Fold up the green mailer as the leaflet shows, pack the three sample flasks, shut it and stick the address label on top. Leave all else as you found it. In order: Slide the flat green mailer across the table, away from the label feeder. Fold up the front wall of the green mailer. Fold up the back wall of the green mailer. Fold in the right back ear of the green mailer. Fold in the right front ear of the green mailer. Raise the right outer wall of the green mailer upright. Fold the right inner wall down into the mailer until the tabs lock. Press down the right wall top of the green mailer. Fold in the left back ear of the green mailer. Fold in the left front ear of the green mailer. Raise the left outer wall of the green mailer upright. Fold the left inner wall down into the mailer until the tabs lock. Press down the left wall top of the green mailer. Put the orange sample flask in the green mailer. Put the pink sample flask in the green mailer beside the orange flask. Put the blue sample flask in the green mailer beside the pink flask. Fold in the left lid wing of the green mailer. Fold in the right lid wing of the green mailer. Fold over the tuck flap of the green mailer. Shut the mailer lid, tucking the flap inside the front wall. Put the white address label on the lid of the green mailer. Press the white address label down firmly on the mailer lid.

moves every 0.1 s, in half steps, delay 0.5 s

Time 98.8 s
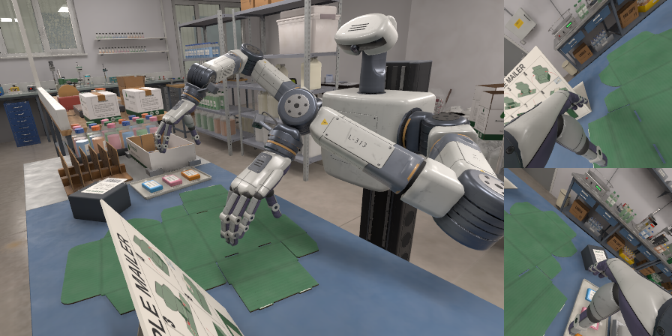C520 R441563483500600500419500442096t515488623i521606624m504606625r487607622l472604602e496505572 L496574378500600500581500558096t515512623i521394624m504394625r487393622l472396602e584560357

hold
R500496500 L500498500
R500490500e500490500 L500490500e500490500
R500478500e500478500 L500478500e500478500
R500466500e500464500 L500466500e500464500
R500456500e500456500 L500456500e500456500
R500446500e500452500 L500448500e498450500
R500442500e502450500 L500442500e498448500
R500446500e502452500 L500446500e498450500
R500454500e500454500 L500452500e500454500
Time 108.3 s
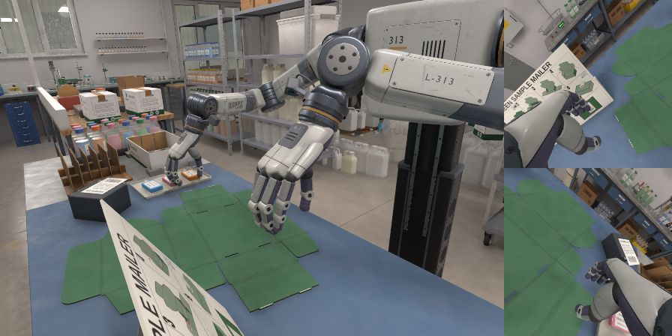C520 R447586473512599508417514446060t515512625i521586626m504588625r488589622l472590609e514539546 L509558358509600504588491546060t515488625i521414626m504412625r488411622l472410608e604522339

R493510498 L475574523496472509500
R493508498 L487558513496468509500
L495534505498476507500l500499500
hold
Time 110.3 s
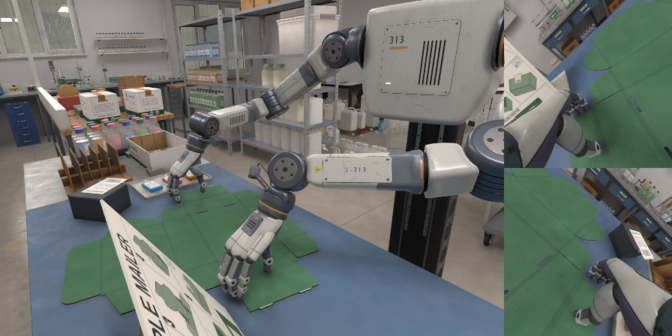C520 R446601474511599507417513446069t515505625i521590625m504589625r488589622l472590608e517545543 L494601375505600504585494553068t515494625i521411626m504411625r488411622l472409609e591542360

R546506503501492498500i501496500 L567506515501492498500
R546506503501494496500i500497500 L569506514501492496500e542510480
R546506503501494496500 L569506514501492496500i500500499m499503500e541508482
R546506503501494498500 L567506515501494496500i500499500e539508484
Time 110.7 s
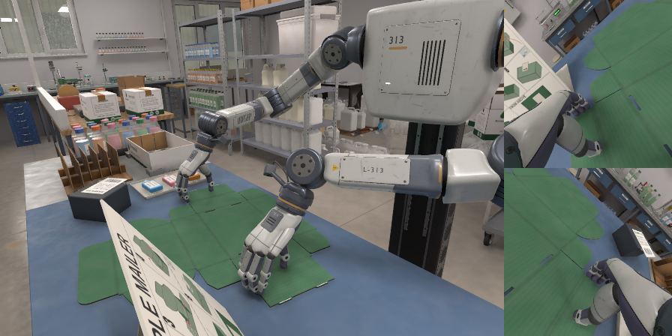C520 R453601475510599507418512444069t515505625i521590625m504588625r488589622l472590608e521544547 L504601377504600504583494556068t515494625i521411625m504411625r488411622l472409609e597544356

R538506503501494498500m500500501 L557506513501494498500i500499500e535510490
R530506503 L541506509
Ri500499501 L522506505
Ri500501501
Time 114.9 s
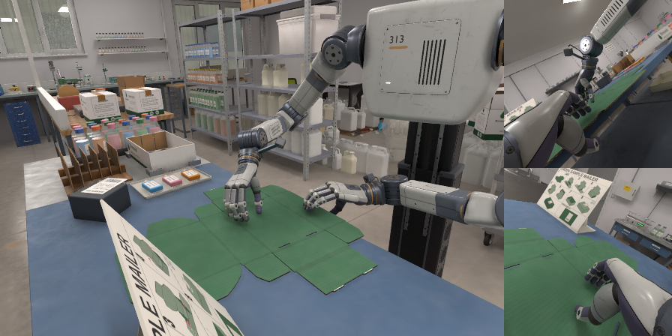C520 R494600436517594469446482418052t516513624i521580625m504580625r488581622l472583609e534556545 L539606446428569498569572502052t515486624i521420625m504419625r488419622l472417609e623572373

L468462477518490479500t501474496i500511499m500506499
L468474479518492481500t503466492i500514497m500507498
Rt497498501 L470482478516492482500t503473493i500509498m500505499
L468484479516490482500t503482496i500507499m500506500r500506500l500506500
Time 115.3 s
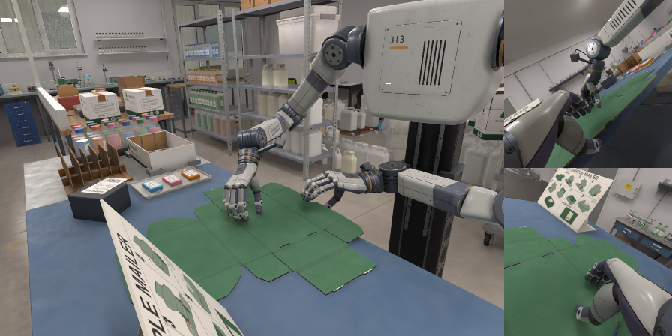C520 R494600436517594470446484417052t516513624i521580625m504580625r488581622l472583609e533556545 L538597445430571495571570507055t515489624i521420625m504419625r488419622l472418609e622571372

Rt496498501 L469486481516490482500t500513504i500492503m500500502r500502500l500502500
L469490481518490481500t499518504e480492501
Rt496497500 L470494478518488479500t500517503e479492499
L469500474518488479500t499508500i500498500
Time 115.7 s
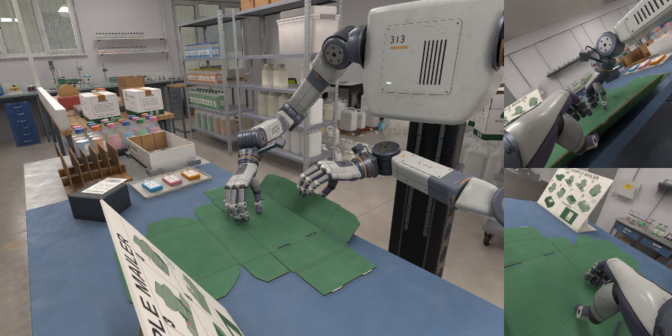C520 R494600436517594470446484417050t516515624i521580625m504580625r488581622l472583609e533556544 L534590442440580499578559519031t514474623i521432624m504425624r488425622l472423609e619570371

R500526500t496496500 L469504474517488477500
L467506475515490478500t498496500
Rt495496500 L468506477515490478500t497491500
L465510475515490478500t497488500
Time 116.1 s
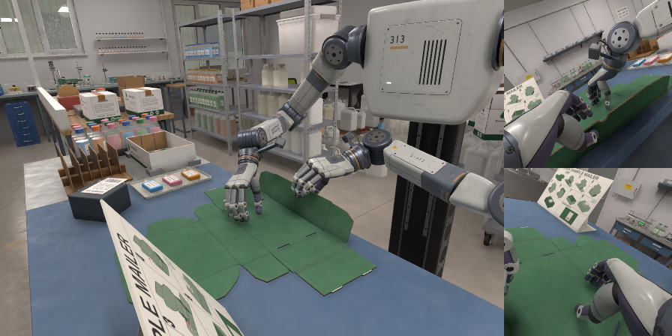C520 R494600436517594470446484417050t516515625i521580625m504580625r488581622l472583609e534556544 L529587439450586505583547530034t516478625i521430625m504428625r488427622l472425609e616569372

Rt495495500 L462516470519490475500t497485499e475488500
L458522469520490471500t497485499
L460528469519494469500t498486498
Rt495494501 L465528475516496472500t498487498
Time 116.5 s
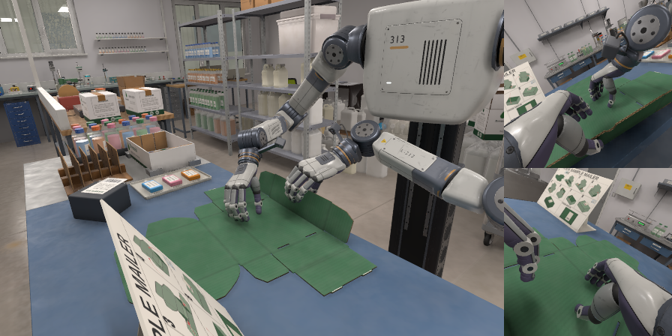C520 R494600436517594470446484417050t516515624i521580625m504580625r488581622l472583609e534556544 L525587435462592513586530541049t517492625i521428625m504427625r488427622l472425609e613568373

Rt494494501 L477520483510498481500t498489498
L487512489
hold
hold
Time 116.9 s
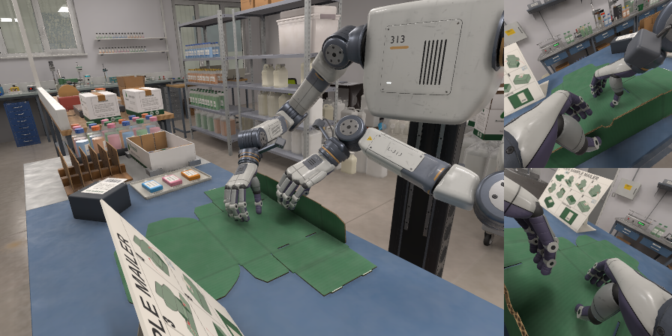C520 R494600436517594470446483418050t516515624i521580625m504580625r488581622l472583609e534556544 L520589432476595522587510548042t516484625i521428625m504427625r488427622l472425609e608566373

Rt494493500 Lt497493499
L501504498501502506500t499495500i500502500m500501500r500506500l500506500
Rt493493500 L515504501506506517500t500492498i500504499m500502499
L526504506510510526500t501493498r500505500
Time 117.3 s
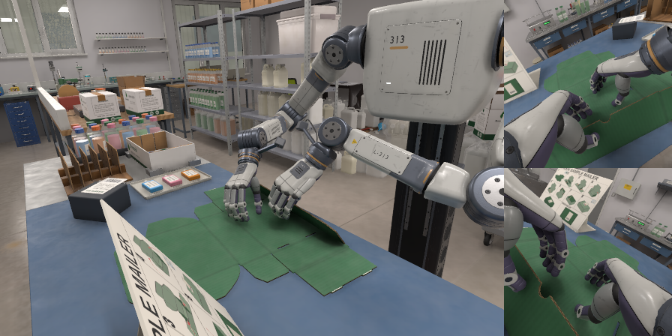C520 R494600436517594470446483418051t516514625i521580625m504580625r488581622l472583609e534556544 L516592430489595530587494550036t515478624i521428625m504427625r488427622l472425609e605565374

L532506507513510530500t500494499i500503500m500503500r500503500l500503500
Rt493493499 L531508511510508524500i500502500m500502500e565516480
L532514515505504513500
Rt493492499 L527516516t499496500i500502500m500502500r500502500l501502500
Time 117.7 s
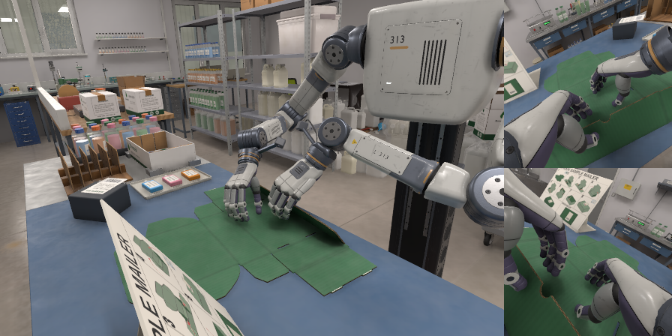C520 R494600436517594470446483418051t516514625i521580625m504580625r488581622l472583609e534556544 L516592430488595530587495549035t515478624i521428625m504427625r488428622l472426609e605565374

L520514514t499494499i500503500m500502500
L510510508t500493499i500504500m500503500r500502500l500502500
L505506505t500492498i500504499m500503499r500502500l500502500
L503504503t500492498i500504499m500504499r500503500l500503500
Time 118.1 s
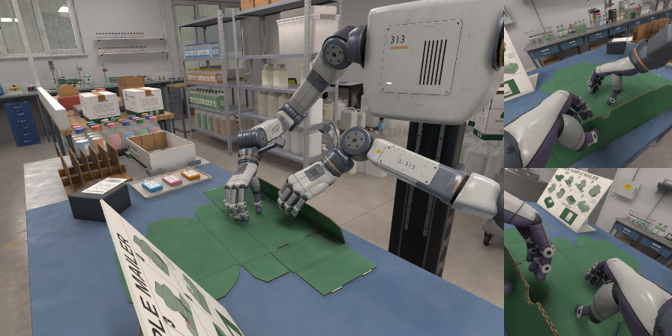C520 R494600436517594470446484418051t515514625i521580625m504580625r488581622l472583609e534556544 L522591432474589538590508544026t517472623i521432625m504430625r488434622l472432609e618569370

L502504501t500492498i500504499
L502502501t500492498i500504499m500503500r500502500l500502500
Rt493493501 L502502501t500492498i500504499m500503500r500502500l500502500
L500502502t500492497i500504499r500502500
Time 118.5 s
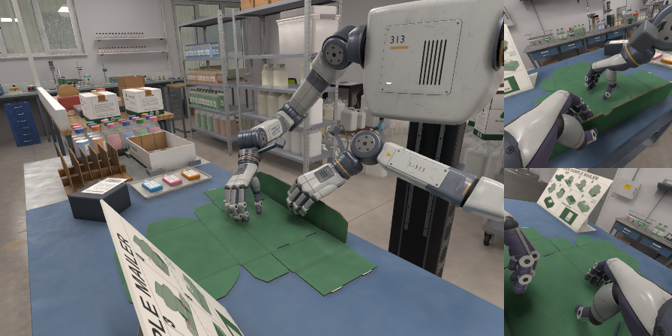C520 R494600436517594470446483418051t515514624i521580625m504580625r488581622l472583609e534557544 L527593435472588539590509543019t516468623i521436625m504433625r488436622l473434609e622571371

L499502502t500491497i500504499m500503499r500503500l500502500
Lt500491497i500504499m500503499l500502500
Lt501491497i500505499
L496502499t501490496i499506499m500503500r500501500l500502500
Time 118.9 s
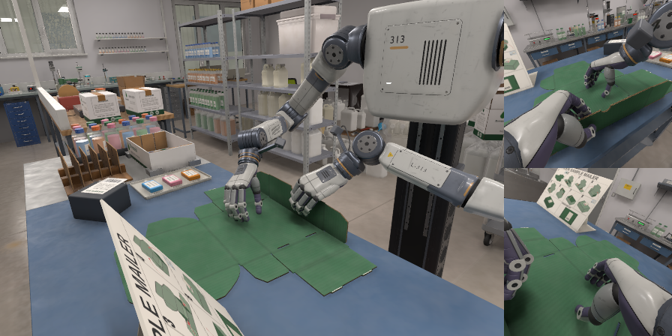C520 R494600436517594470446483418052t515513624i521580625m504580625r488581622l472583609e534557544 L528593435472588539590509543008t517462622i521441624m504437624r488439622l473437609e623571371

Rt493492499 L496506499t501488496i499507498m500503500r500502500l500502500
R496514501498500499500 L496510499t501487495i499508497m500503500
R488488501495500497500 L496512499t502485494i500510497m500503500r500502500l500502500
R467476498492494494500 L496514499t502484493i500511496m500503499r500502500l500502500
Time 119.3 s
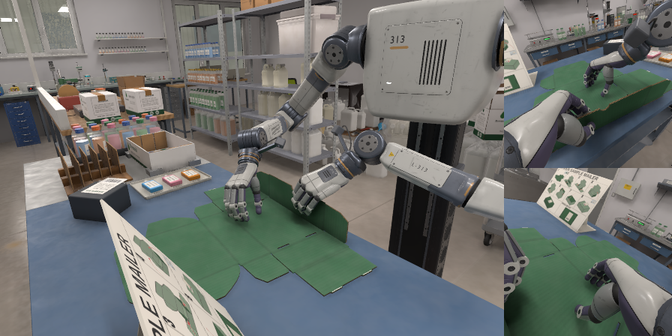C520 R494600436517594470446483418051t515514625i521580625m504580625r488581622l472583609e534556544 L529593436472588539590509543001t516458621i521443623m504441623r488442622l472439609e624571371

R437476494485486487500t498497500 Lt501483493i500512496m500503499
R414492494481482482500t505505500e434480473 Lt501482492i499513495m500504499r500502500l500502500
R402500495481480480500t506506500e447506451 Lt501481491i499514494
R407502491481480480500t505505500 Lt501480490i499515494m500505498
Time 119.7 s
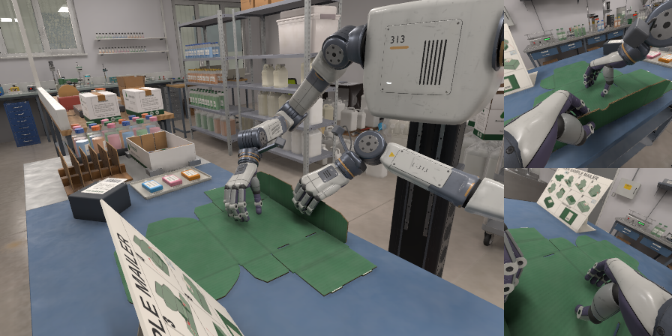C520 R494600435518594470446484418052t514513624i521580625m504580625r488581622l472583609e533556544 L529594436472588539590510543000t516457621i520444624m504444623r488444622l472442609e624572371

R418502491481480482500 Li499516494
R436512491486484485500
R460526495492490492500t500501500
R481532498497496497500
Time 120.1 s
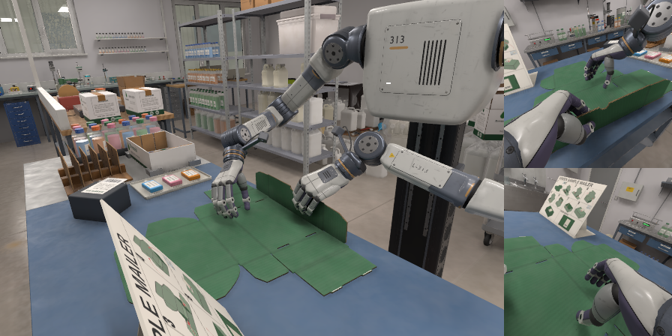C520 R485596435527590465450482415057t510508624i521580625m504580625r488581622l472583609e524551543 L529594436472588539590510543000t517456621i521443624m504444624r488445622l472444609e624572371

R494528499
R498516500
hold
Rt496500500 Lr500504498
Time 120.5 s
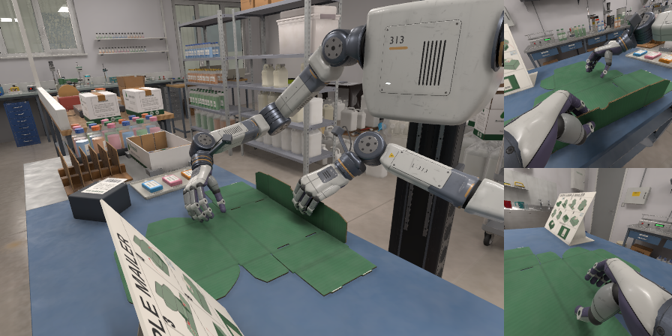C520 R469596433543581459459477412053t515512624i521580625m504580625r488581622l472583609e516556529 L529594436472588539590510543000t517456621i520444624m504445624r488446622l472445609e624572371

R501514498
Rt495499500
Rt494499500 L498510500
Rt493499500 L496490499501502496500
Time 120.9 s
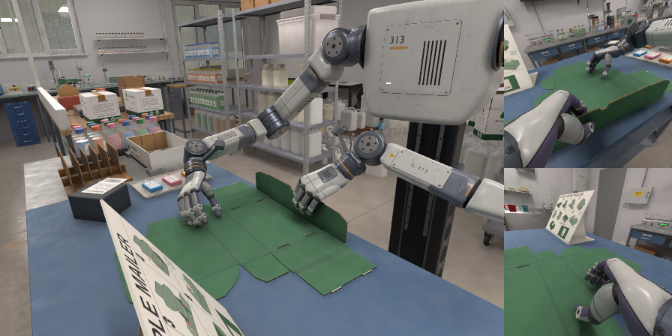C520 R467600433545579459460476411051t518514624i521580625m504580625r488581622l472583609e515558525 L529594436471588539590510543000t516456621i519444625m504445624r488446622l472445609e624572371

L491464498504500493500e473486490
Rt492499501 L482432492506500490500
Rt491499501 L472410486507500488500
L460402477507502486500
Rt490498500 L450402471507500486500t502478490i500518493m501506498r501502500l500501500
L445414468507500486500e427450487
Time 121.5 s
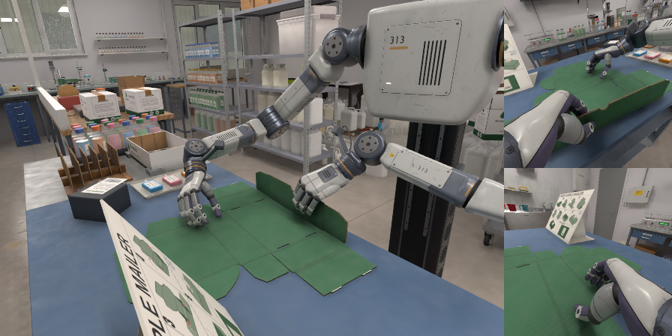C520 R467600433545580459460477411051t518514624i521580625m504580625r488581622l472583609e515558525 L529593436472588539590509543000t516457622i519444625m504445624r487447621l472445609e624571371

Rt489498499 L446430470507500488500e438452488
Rt488498499 L457452473t503476488i503519491m500507497l500502500
L471472482503500495500
Rt487497498 L486486491
